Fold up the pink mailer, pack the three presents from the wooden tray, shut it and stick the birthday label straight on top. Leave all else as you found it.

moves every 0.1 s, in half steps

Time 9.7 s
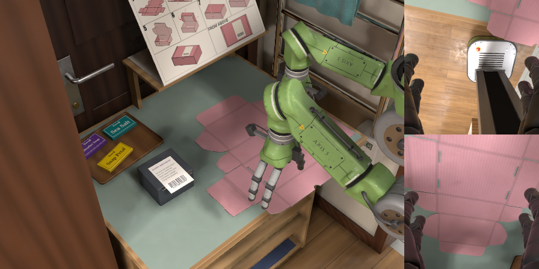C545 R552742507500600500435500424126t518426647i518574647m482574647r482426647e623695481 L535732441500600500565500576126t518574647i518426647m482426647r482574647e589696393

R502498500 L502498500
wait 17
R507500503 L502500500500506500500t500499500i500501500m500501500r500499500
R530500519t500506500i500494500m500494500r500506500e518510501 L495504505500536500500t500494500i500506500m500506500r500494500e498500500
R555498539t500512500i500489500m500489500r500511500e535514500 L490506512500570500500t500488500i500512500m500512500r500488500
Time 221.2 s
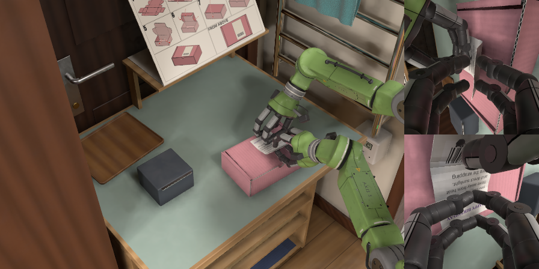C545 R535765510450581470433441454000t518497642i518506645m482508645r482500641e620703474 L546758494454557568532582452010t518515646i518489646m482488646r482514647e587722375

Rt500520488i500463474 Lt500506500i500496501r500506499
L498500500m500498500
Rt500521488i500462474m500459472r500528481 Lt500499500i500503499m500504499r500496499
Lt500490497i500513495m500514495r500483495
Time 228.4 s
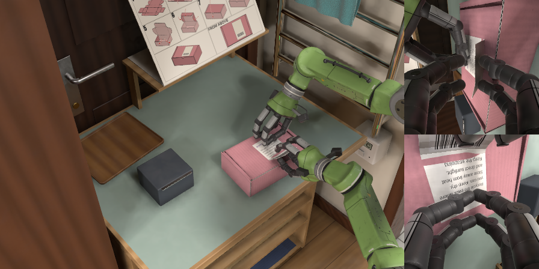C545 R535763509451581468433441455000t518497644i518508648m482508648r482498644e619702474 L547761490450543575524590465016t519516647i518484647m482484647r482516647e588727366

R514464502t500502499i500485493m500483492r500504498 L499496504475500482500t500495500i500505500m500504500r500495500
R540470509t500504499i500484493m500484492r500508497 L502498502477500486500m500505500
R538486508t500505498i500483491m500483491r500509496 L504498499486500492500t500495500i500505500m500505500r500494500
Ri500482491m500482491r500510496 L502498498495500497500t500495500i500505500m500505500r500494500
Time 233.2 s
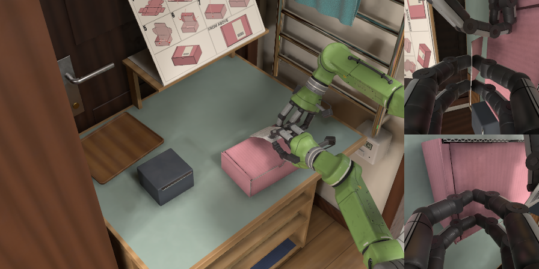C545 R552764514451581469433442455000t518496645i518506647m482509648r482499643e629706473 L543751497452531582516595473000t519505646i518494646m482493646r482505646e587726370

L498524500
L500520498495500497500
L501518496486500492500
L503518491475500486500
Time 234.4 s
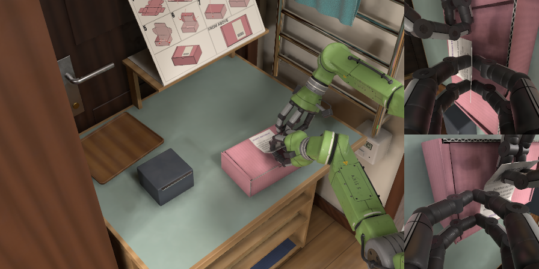C545 R552764514451581469433442455000t518496645i518506647m482509648r482499643e629706473 L544761495462566565533575443000t519505646i518494646m482493646r482505646e585719379

R495498495t500508496i500481490m500478489r500510495 Lt500489495i500515493m500517491r500486493
R491482497496496501500t500516491i500469481m500467480r500521487 Lt500481489i500526484m500528482r500474484
R484472499498496500500t500523485i500461471m500459470r500531478 Lt500474483i500535475m500537473r500465475
R473466499t500523485i500461470r500532477 Li500536475
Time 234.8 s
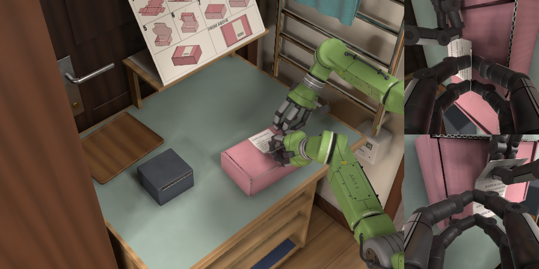C545 R550762514451581467433441454000t518496644i518505647m482507647r482498643e628704474 L544762496462566565533575443000t519505645i518494645m482494645r482505645e585719379

R454474492m500459470 Lr500465475
R438486484r500531478 L501498496
R441502478
R454516478
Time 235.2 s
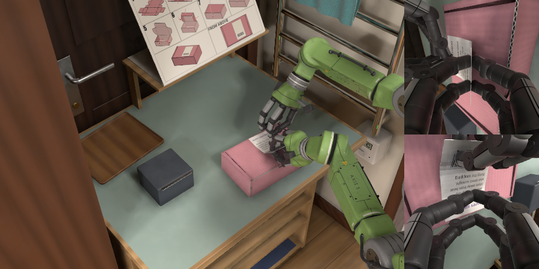C545 R538759511452581467433441454000t518497644i518506647m482507647r482498643e621700476 L544762495462566565533575443000t519504645i518495645m482495645r482504645e585719379

R475524484t500517490i500468478m500466477r500524484
R495524493t500510494i500477486m500475485r500515491
R502524500t500503498i500487493m500485492r500506497
R504524499t500496501i500497498m500495497r500496501
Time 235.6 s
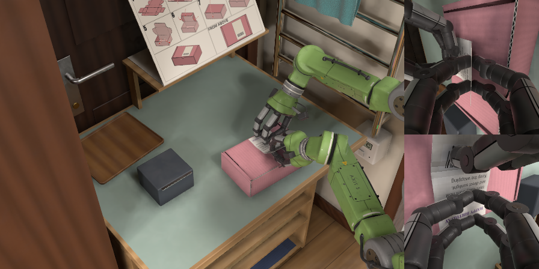C545 R534764510451581467434441454000t518496643i518507647m482507648r482498643e618701476 L544762495462566565533575443000t519504645i518494645m482495645r482505645e585719379

R504526497t500501499i500489494m500488493r500504498
R503530495t500511494i500474484m500472483r500517490 Lt500481489i500528483m500528482r500472483
R503530495t500519488i500461471m500459470r500528479 L500498500500498500500t500493496i500510495m500510495r500490495
Rt500519489i500460471r500528480 L498498502500496500500t500501500i500499500m500499500r500501500
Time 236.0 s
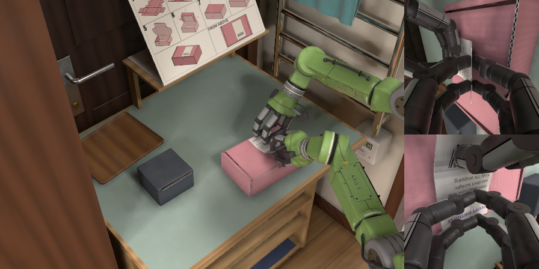C545 R535765510450581468434441454000t518499641i518507647m482509647r482501641e618701476 L544761495461565565533576444000t519505645i518494646m482494645r482506646e585719380

Rt500515492i500465477m500463475r500522485 L497496505t500501500m500499500
Rt500511495i500470482m500467481r500517490 L497494505t500502500i500499500m500498500r500501500
Rt500507497i500475487m500473486r500512494 L495494505t500502500i500498500m500498500r500501500
Rt500504500i500481491m500478490r500507498 L495494505t500506500i500494500m500494500r500506499
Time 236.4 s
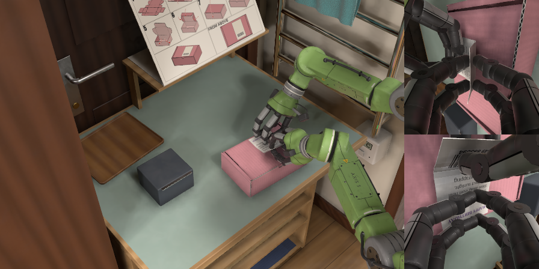C545 R535765510451581469433441454000t518499642i518508647m482510648r482502642e618701476 L544760496461565565534576444000t519508646i518492646m482493646r482508647e585719381

Rt500499502i500487495m500484494r500500501 L497494505498500498500t500509500i500493500m500493500r500508499
Rt500498502i500488495m500486494r500499501 Lt500509500i500494501m500493501r500508499
Rt500498502m500485494 L498498502498500498500t499507500i500496501r500506499
Rt500499502i500485494m500483493r500501500 L498500500
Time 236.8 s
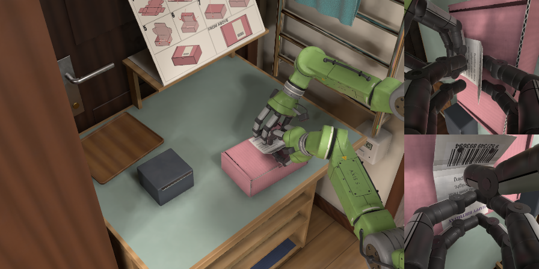C545 R535765511451581469433442454000t518499642i518509648m482511649r482502642e618701476 L543759497461567564534575443017t518519646i518485646m482485646r482519647e584718382

Rt500500501i500484493m500481492r500502499 Li500501500m500501500r500500499
Rt500501500i500482492m500480491r500503499 Lt500492498i500511496m500511496r500487496
Rt500502500i500481491m500479490r500504498 L498500498498500498500t501483494i500523490m500522490r500475490
Rt500503499i500480490m500477489r500505497 L496500501488500492500t501476489i500532482m500531482r500465482
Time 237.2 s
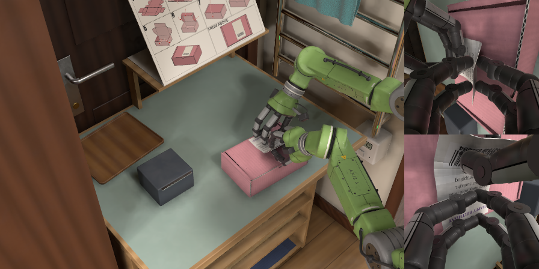C545 R535765511451581468433441454000t518500642i518509648m482511649r482502643e618701476 L543760496462568563535573441000t519510644i518497642m482497642r482510644e584718382

Rt500500501i500484493m500482492r500501499 L496500503477498486500t500485493i500520489m500519489r500476488
Rt500497502i500487495m500485494r500499501 L496498503473500484500t500494497i500508495m500508496r500487494
L498500500473500482500t500498500i500502499m500502500r500493498
L500500498473500482500t500501501i500499501m500498501r500498500
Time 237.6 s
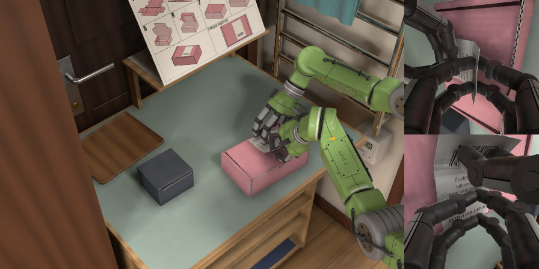C545 R535765511451581468433441454000t519500642i518510648m482511649r482502643e618701476 L543761496471583548543556430000t519510644i518497642m482497642r482509644e582713391

Rt500498502i500486494m500484493r500499500 L501500496475500486500t500503502i500496502m500496502r500501501
L501500496484500491500t500504501i500495502m500495502r500503501
Lt500505501i500494502m500495502r500505501
Li500494502m500494502
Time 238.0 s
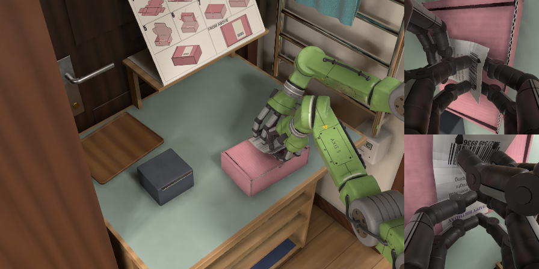C545 R535765511451581468433441454000t519500642i518510648m482511649r482502642e618701476 L544761496476588540546547425006t518514646i518492644m482492644r482512645e579709397

Li500495502m500495502r499505501
L502498498500504500500i500497501m500497501r500503500
L500498498502514502500t500499500i500501500m500501500r500500499
L500496500504526501500t500499500i500503499m500503499
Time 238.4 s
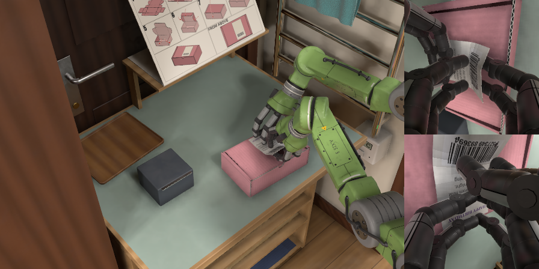C545 R535765511451581468433441454000t519500642i518510648m482511649r482502642e618701476 L544761496478588543540548422009t518514646i518489645m482489645r482514645e579710396

L502496498504532501500t500501500i500501499m500502499r500499500
Rt500499501i500484493m500483492r500501500 L504498497504532501500t500503500i500499499m500499499r500501500
Rt500498502i500486494m500485494r500499501 L505500495502532500500t500504500i500497500m500497500r500503501
L505500493500530500500
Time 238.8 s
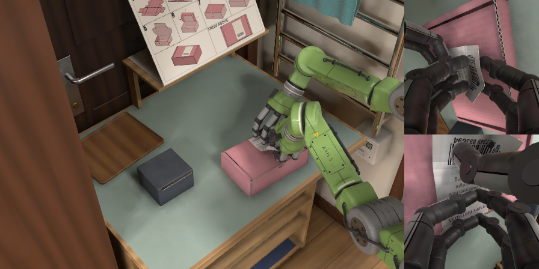C545 R535765511451581468433441454000t519500642i518510648m482511649r482502642e618701476 L545760496488587548521550416012t518517646i518489644m482489644r482515646e578711393

Rt500499501i500485493m500483492r500501500 L501500496500518500500t500501500
Ri500484493m500482492
Rt500500501i500483492m500481491r500502499
Rt500501500i500481491m500479490r500503498
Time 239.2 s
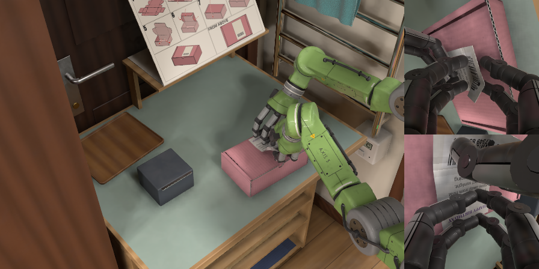C545 R535765511451581469433441454000t519500642i518509648m482511649r482502642e618701476 L545760496490587549517550415013t518517646i518488645m482488645r482516646e578711393

Rt500499501i500484493m500482492r500501500 L500502498500498500500
L502502498500492500500r500501499
Rt500498502i500486494m500484493r500499501 L503502495500484500500
L503500493500480500500
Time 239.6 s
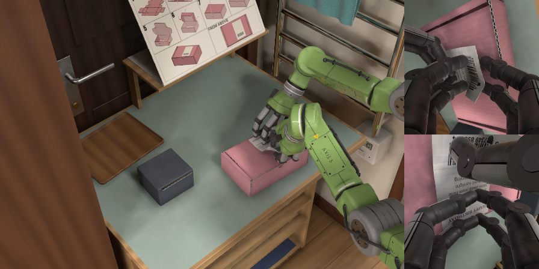C545 R535765511451581469433441454000t519500642i518510648m482511649r482502642e618701476 L545760495487587548523550416013t518517646i518488645m482488645r482516645e579711393

L503500493500476500500
L505500491500476500500
L504498489500478500500
L505498491500484500500r500504500
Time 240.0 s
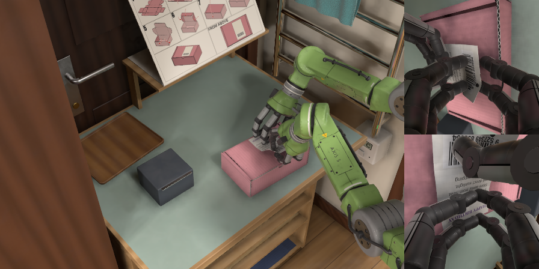C545 R535765511451581468433441454000t519501642i518510648m482511649r482502642e618701476 L545761494480586546534550421013t518517646i518488645m482488645r482513645e580711392

L503498493
Lr500506500
Lr500506500
Rt500499501i500484493m500482492r500501500 Lr500506500
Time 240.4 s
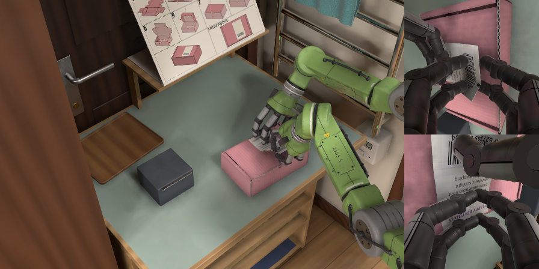C545 R535765511451581468433441454000t519500643i518510648m482511649r482502642e618701476 L546760494479586546537550422013t518517646i518488645m482488645r482515645e581711392

Ri500482492m500480491r500502499 L503500491500496500500
Rt500501500i500481491m500479490r500503498 L504500485500492500500r500505501
Rt500498502i500485494m500483493r500499500 L505500483500490500500
Ri500486494m500484493r500498501 L507500481502490502500r500507501
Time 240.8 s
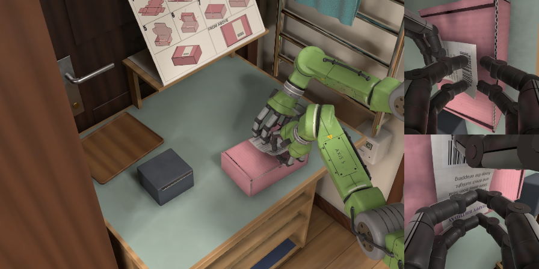C545 R535765511451581468433441454000t519501642i518510648m482511649r482503642e618701476 L546761492476586545540551424013t518517646i518488645m482488645r482514646e581711390

L505498483r500507500
Ri500485494m500483493r500499501 Li500498500m500498500r500503500
Rt500500501i500484493m500482492r500501500 Lt500501500i500495501m500496501r500499500
Rt500501500i500483492m500480491r500502499 Li500495501m500495501
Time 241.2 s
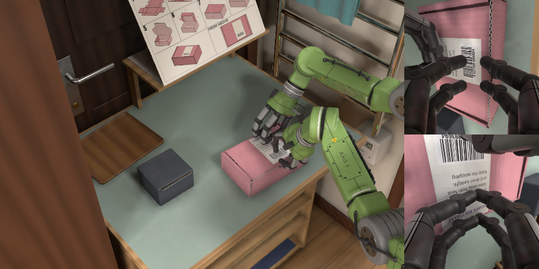C545 R535765511451581469434441453000t519500643i518509649m482511649r482502642e618701476 L547760490475585545541552425016t518518646i518485645m482486645r482519646e582712388

Rt500502499i500481491m500479490r500503498 Li500495502m500495502
Rt500503499i500480490m500478490r500504498
Ri500479490m500476489r500505498 L500504500t500501501
Rt500504498i500478489m500475488r500507497
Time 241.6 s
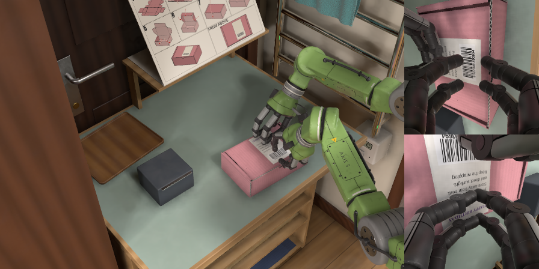C545 R535765511450581469434442453000t519500643i518509648m482511649r482503642e618701476 L547761491475586545541552425021t518519646i518482647m482482647r482519646e582712388

Rt500505498i500476488m500474487r500508496 Lm500499500
Rt500506497i500475487m500473486r500509495
Ri500474486m500471485r500510494 L498502500
Rt500507496i500473485m500470484r500511493
R503510491t500508496i500472484m500469483r500512492 L507494493502494502500t500505500i500494500m500495500r500506501
R503486491r500512493 L522484476507486503500t500509500i500490500m500491500r500509501
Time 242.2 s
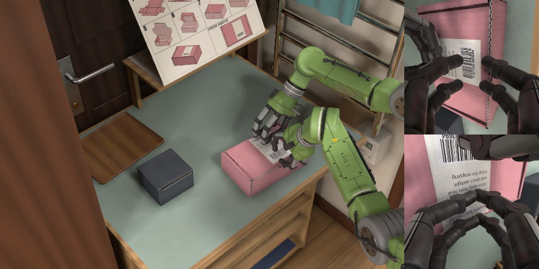C545 R535765511451581469433442454000t519500643i518508648m482511649r482503642e618701476 L548760490474585545543552426023t518520647i518481647m482480647r482519646e583712387

R513474496i500473485m500470484r500512493 L532478462509486507500t500504500i500495500m500496500r500505501
R534472508t500510495i500472484m500470483r500515492 L537478453512492508500t500506500i500493500m500493500r500507500
R542488511i500471483m500469483r500516491 L540482448514496510500t500510500i500490500m500490500r500510500
R530512507t500511494i500470482m500468481r500518490 L538488449514498510500t500515500i500485500m500484500r500516500
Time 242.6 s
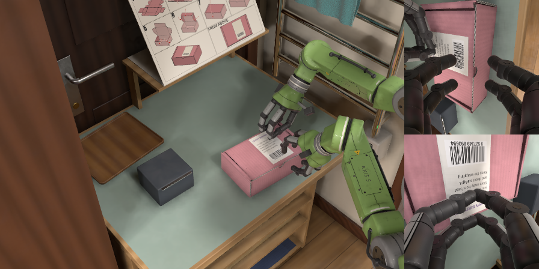C545 R540761512451581467433441454000t519499643i518508648m482509649r482500643e622702475 L554756481466580550545561434042t518529647i518471647m482472647r482528647e587713373

R513530504t500512493i500469481m500467480r500519489 L534490451514500510500t500514500i500486500m500485500r500515500
R502534502t500513493i500468480m500466479r500520488 L532492452514500510500m500490500
R500512500t500514493i500467479m500465478r500521487 L527494457512500508500
R501488496t500507496i500475486m500473485r500512493 L521496466509500507500
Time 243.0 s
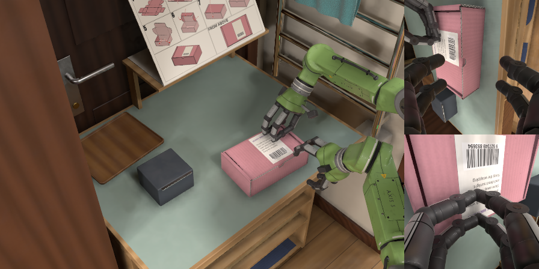C545 R542765513451581468433441454000t519499643i518508648m482509649r482502643e622702476 L561754471461572558540570441068t518543647i518458647m482458647r482543647e588714358

R514476477t500500499i500485492m500483491r500502498 L513498480
R539474443t500495502i500493497m500491496r500496502 L508500490502500502500
R549492431t500496501m500492496r500496501
R534512450t500497501i500494497m500493496r500497501
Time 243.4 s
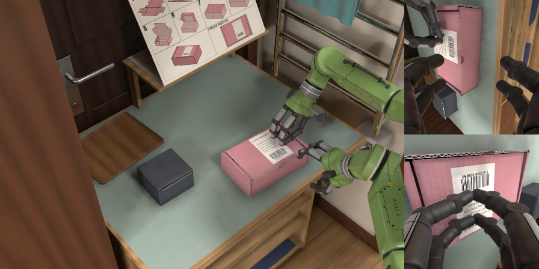C545 R547762504451581468433442454000t519495644i518507648m482507648r482495645e630707467 L563753469460569560539572443069t518543647i518458647m482457647r482543647e588714354

R514528475 L502498498
R503532493
R500514500
R502490498t500504498i500488494m500487494r500506497
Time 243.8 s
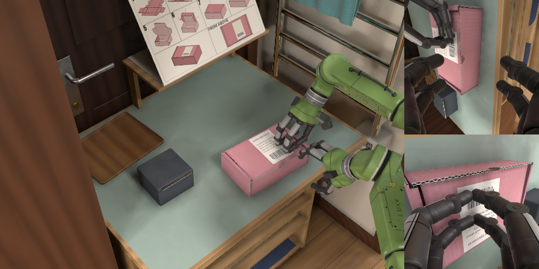C545 R549765501451581468433441454000t519495644i518507647m482508647r482496644e632709465 L563753469460569560539572443069t518543647i518458647m482457647r482543647e588714354

R492476491t500514493i500473484m500472484r500520488
R476474480t500524485i500462471m500461471r500534476
R475492474t500524486i500462471m500461471r500535476
R484514480r500534476
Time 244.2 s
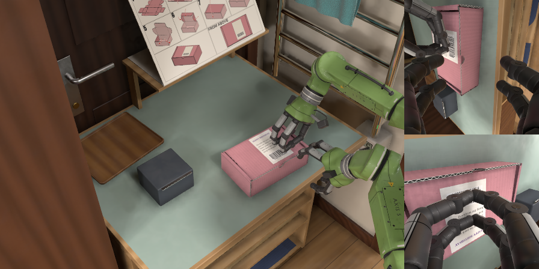C545 R545761498452581467433441454000t519497643i518505647m482505646r482496643e630708464 L563753469460570559539572443069t518543647i518458647m482457647r482543647e588714354

R494528491i500461471
R499530496
R500510500t500517491i500468479m500468479r500526484
R502488498t500510495i500477486m500476486r500516491
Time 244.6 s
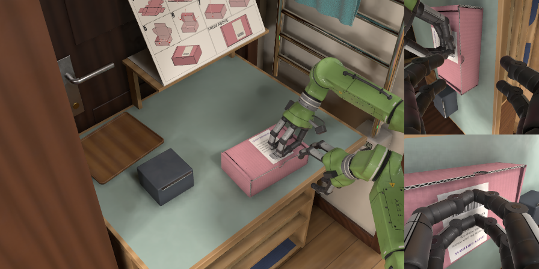C545 R544765497451581468433441454000t519497643i518506647m482507647r482498643e629709463 L563753469460569560539572443069t518543647i518458647m482457647r482543647e588714354

R491476493t500503498i500486493m500485492r500506497
R473474484t500497501i500496498m500496498r500498501
R470490479t500497500i500497498r500498500
R483514485
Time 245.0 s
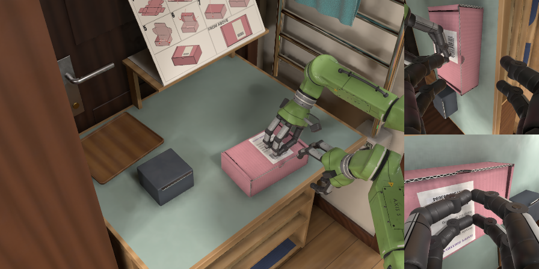C545 R541761495451581467433441454000t519494644i518506647m482507647r482494645e627708463 L563753469460570559539572443069t518543647i518458647m482457647r482543647e588714354

R495528493
R500530498m500497498
R502514498
R502490498t500505499i500490495m500488494r500505498
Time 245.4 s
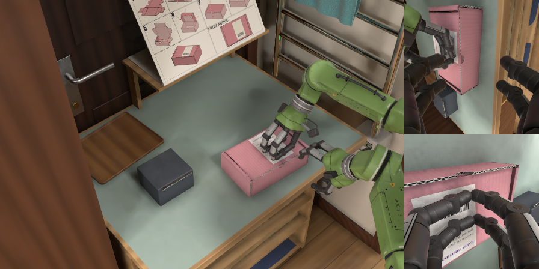C545 R539764494451581468433441454000t519493644i518506647m482508647r482496643e627708463 L563753468460569560539572443069t518543647i518458647m482457647r482543647e588714354

R487476518t500515493i500475485m500473484r500519489
R461476555t500525486i500463473m500462472r500533477
R456492564t500524485i500463472m500462472r500534476
R471512544i500463472r500533477
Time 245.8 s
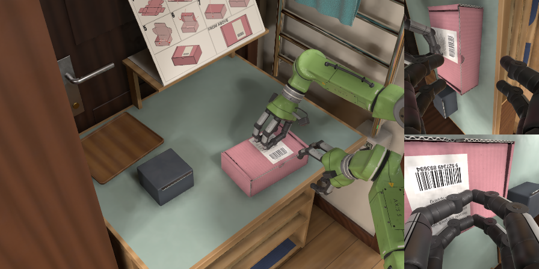C545 R532762503452581467433441454000t519496643i518505646m482505646r482497643e619702471 L563753469460569559539572443069t518543647i518458647m482457647r482543647e588714354

R491526518t499523486i500462472m500462472
R501528504
R504526497m500460471r500532478
R503524495t500517490i500468479m500466478r500523485
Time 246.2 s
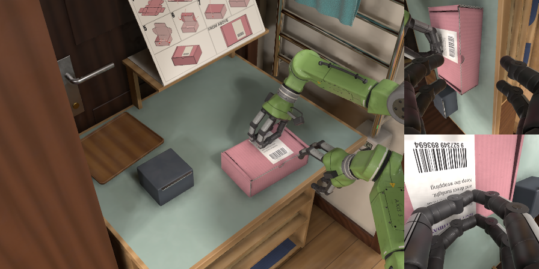C545 R531765506451581468434441454000t518497643i518505646m482508647r482500642e617701474 L564753468459569560539572443069t518543647i518458647m482457647r482543647e588714354

hold
Rt500522486i500461471m500458469r500529479
hold
hold
Rt500523487i500460471r500529479
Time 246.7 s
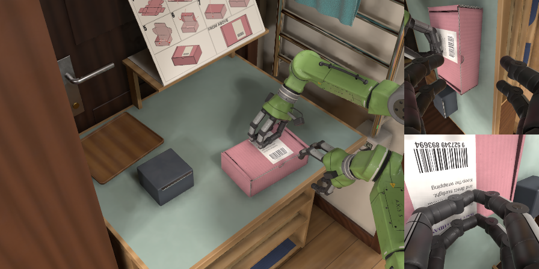C545 R531765506451581469433442454000t519498643i518506647m482508647r482501642e617701474 L563753468459569560539572443069t518543647i518458647m482457647r482543647e588714354

hold
L498500502
Rm500457469
Ri500459470
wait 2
R501488494
R505456495t500521487i500460471m500458470r500528480
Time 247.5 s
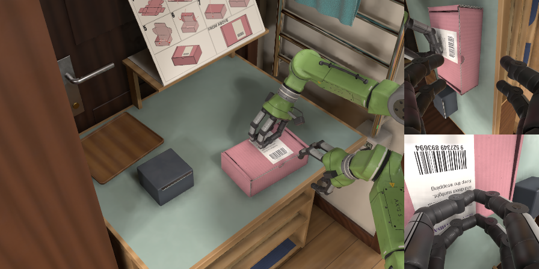C545 R531763506452581468433442454000t519498644i518506647m482508648r482500643e617701474 L563753469460570559539572443069t518543647i518458647m482457647r482543647e588714355

R532444507t500508494i500475483m500473483r500515490
R566450515t500481502i500508498m500507498r500484503
R582458516t500468503i500533500m500532499r500461504
R582460518t500465503i500536501m500535500r500462504
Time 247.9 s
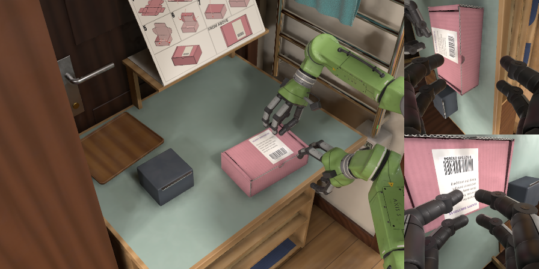C545 R544753509451581468433441454029t519475647i518520647m482521647r482479646e625701472 L563753469460569560539572443069t518543647i518458647m482457647r482543647e588714354

R581464521t500475501i500531502r500470502
R579466523i500515499
R579466521 L498500500
R576466519
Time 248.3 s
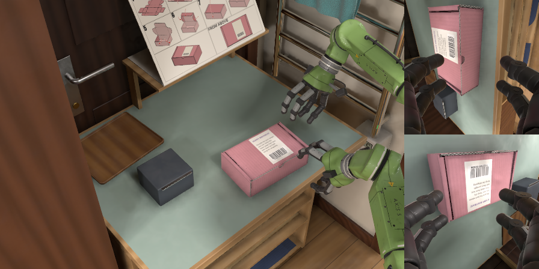C545 R560745514451581468433441454069t519458647i518542646m482542647r482458647e634700471 L563753469460570559539572442069t518543647i518458647m482457647r482543647e588714355

R564470515i500501500m500501500
R548478510
R527488503
hold
